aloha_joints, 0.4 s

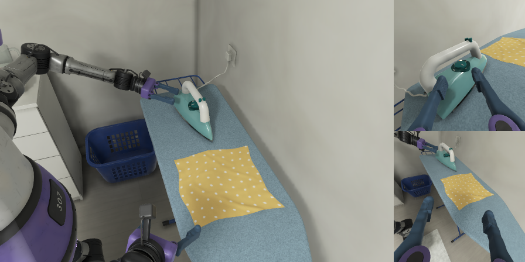R joints 19 40 0 136 -107 80 -1, 429 -189 1094, 51 68 -52, 77 -64 -8, 100. L joints 39 78 -61 95 12 14 -118, 582 409 985, 84 -49 -23, -50 -86 0, 51. Torso joints 267. Camera 383 -503 1667, 23 69 -69, 95 -31 0
[0.687, 1.358, -1.059, 1.660, 0.212, 0.252, -2.057, 0.51, 0.325, 0.689, -0.003, 2.374, -1.861, 1.395, -0.022, 1.00, 0.267]

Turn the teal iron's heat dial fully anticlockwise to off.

[0.689, 1.238, -1.026, 1.571, 0.197, 0.255, -2.089, 0.51, 0.325, 0.689, -0.003, 2.374, -1.861, 1.395, -0.022, 1.00, 0.267]
